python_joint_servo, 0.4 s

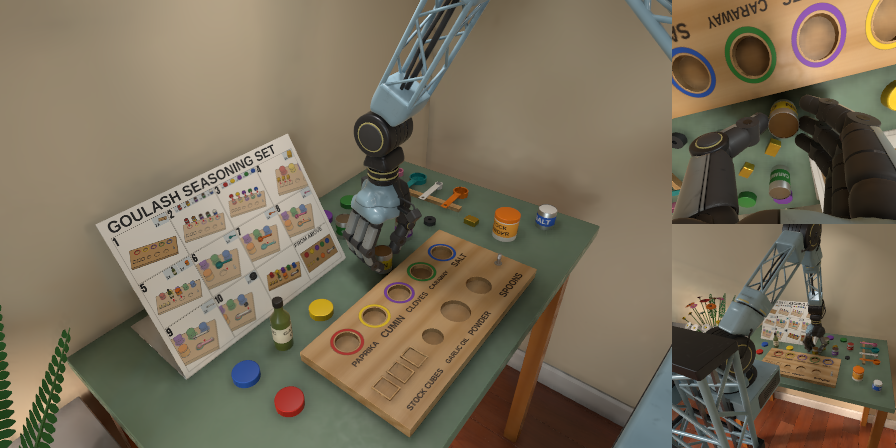R joints 17 47 12 107 -18 28 -71, 692 -89 48, 0 0 -100, 21 98 0, 39, tips 0 -33 176, 30 28 178, 0 30 178, -30 28 178. Torso joints 645. Camera 166 518 686, 60 -55 -58, -70 -72 -5
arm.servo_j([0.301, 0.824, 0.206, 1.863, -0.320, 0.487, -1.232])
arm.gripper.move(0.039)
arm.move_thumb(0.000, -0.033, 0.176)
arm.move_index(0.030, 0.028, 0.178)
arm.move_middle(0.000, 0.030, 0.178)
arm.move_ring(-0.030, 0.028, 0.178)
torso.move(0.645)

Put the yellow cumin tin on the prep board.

arm.servo_j([0.303, 0.780, 0.219, 1.882, -0.311, 0.512, -1.229])
arm.gripper.move(0.021)
arm.move_thumb(0.000, -0.018, 0.171)
arm.move_index(0.030, 0.020, 0.176)
arm.move_middle(0.000, 0.020, 0.175)
arm.move_ring(-0.030, 0.020, 0.176)
